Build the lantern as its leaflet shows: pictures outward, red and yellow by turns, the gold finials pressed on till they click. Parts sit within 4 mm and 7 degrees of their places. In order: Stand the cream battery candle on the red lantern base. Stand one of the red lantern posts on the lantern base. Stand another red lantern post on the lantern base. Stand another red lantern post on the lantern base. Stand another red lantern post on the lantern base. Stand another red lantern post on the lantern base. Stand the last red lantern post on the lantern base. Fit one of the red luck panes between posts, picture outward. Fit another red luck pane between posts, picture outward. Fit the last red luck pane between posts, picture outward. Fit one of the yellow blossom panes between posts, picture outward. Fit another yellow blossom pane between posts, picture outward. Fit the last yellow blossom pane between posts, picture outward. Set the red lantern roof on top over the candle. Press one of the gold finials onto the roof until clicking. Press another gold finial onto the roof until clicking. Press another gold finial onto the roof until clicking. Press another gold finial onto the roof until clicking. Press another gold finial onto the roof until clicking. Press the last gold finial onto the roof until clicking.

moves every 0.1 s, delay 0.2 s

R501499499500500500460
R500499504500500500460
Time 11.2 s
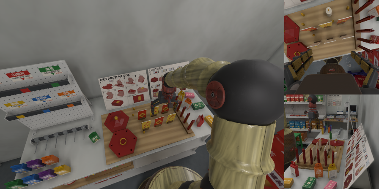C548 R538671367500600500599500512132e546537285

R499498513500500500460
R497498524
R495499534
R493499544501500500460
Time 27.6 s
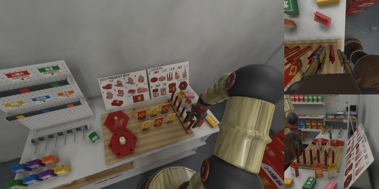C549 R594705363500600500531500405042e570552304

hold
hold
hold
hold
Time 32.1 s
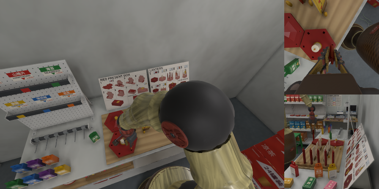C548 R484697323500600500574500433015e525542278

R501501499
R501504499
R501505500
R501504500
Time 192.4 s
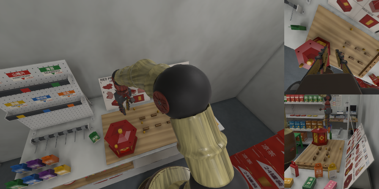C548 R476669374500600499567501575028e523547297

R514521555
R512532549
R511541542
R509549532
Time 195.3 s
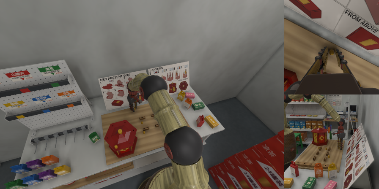C549 R485726411499600500567501575028e516588336

hold
hold
hold
hold
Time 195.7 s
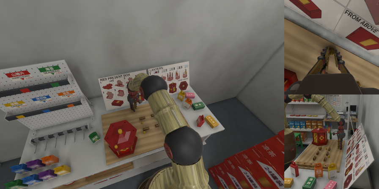C549 R485726411499600500567501575016e516588336

hold
hold
R501487499
R501475498
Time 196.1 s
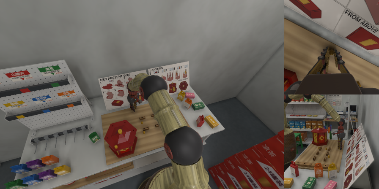C549 R485726411499600500567501575016e516588336

R500459497
R499450494
R497441491
R495439486
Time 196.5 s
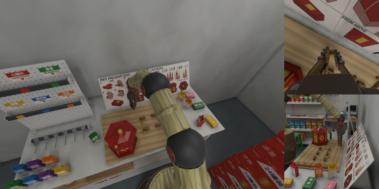C549 R484711410499600501567500575016e517578331

R491440479
R488443472
R485451463
R481459456
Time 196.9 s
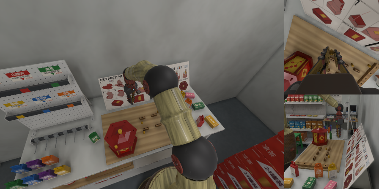C549 R480686401499600501566500575016e519562318

R478471449
R476480444
R476490442
R475495442499500500500
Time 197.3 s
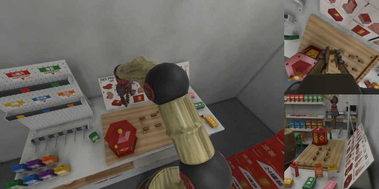C549 R471673381500600501567499575016e519551302

R475499441
R475500441
R475501441
R477504442
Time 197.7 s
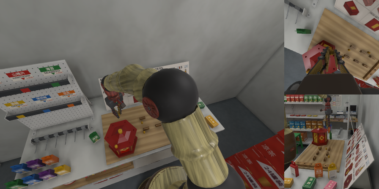C548 R460672356500600501567499575016e518545289

R479506449
R482509457
R487513468
R492515479
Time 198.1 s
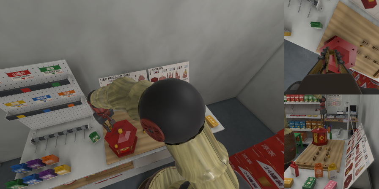C548 R451675335500600501567499575015e516544280

R497512489
R500507496
hold
hold
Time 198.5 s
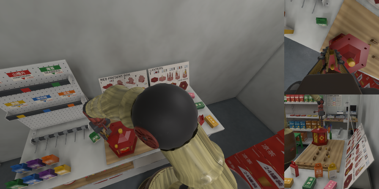C548 R449681329500600500566500575015e514545280

hold
R501500499
R501502500
R501504501
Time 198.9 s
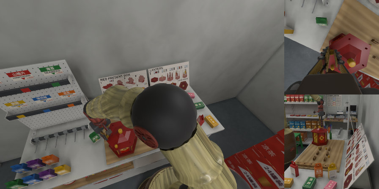C548 R449681329500600500567500575015e513545280

R501504500
R501504499
R501504499
R501504499
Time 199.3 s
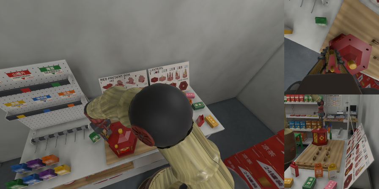C548 R449684330500600500567500575015e512546281

R501503499
R502504499
R502507499
R502509499
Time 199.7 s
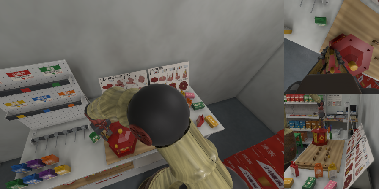C548 R448685330499600500567500575015e511547282

hold
R502508498
hold
hold
R503503498
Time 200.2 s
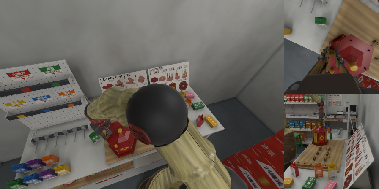C548 R448685331499600501567500575015e510547282

R503498498500500500510
hold
R502497498
hold
hold
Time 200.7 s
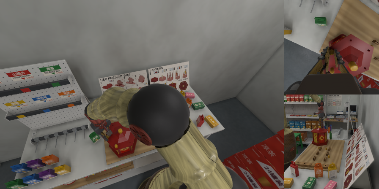C548 R449685330500600501567500575015e512547281

R501498499
hold
hold
R501489499
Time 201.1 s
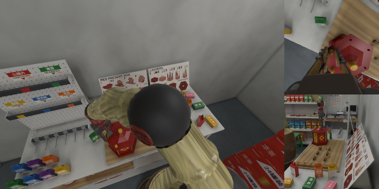C548 R449685330500600500567500575026e512546281

R502479500
R507468505
R516466511500500500503
R529471523500501500500
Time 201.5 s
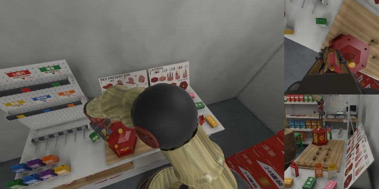C548 R450678331499600501567500575026e516544279

R541482534499502499500
R546491540499502499500
R547497541500502499500
R547500540501502499500
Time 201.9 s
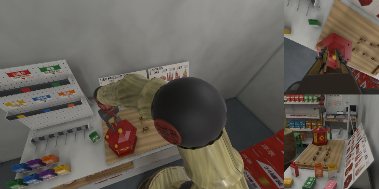C548 R465669344499600499568501573029e524541281

R548502539501503499500
R547510538501503499500
R545520537501502499500
R539532532501502499500
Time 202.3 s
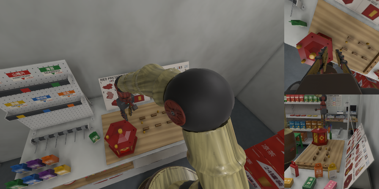C548 R484671362499600499571501571029e529542288

R533542527501502499500
R526551520501502499500
R520555515502503499500
R514554509
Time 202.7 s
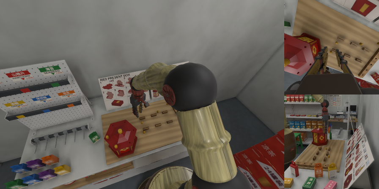C549 R498689374499600499573501568029e529550302

R509550505501501500500
R505542502501501500500
R503534500
R501523499
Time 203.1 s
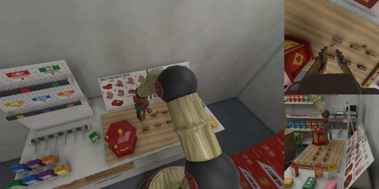C549 R502710377500600499575501566029e527561314

R501514499
R501506499
R501502498
hold
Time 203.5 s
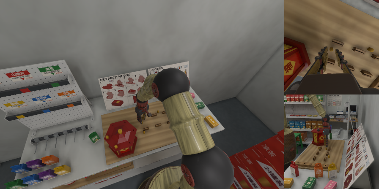C549 R503718377500600500575500566029e525565317

hold
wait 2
R501505499
R500512499
R500516498
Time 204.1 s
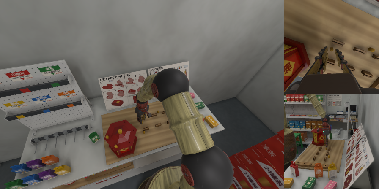C549 R502718377500600500575500566029e525566318

R501514499
R501510499
R501505499
hold
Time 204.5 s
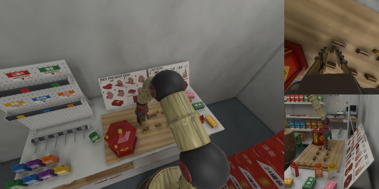C549 R502725377500600500575500566029e524570321

hold
R501498499500500500480
hold
hold
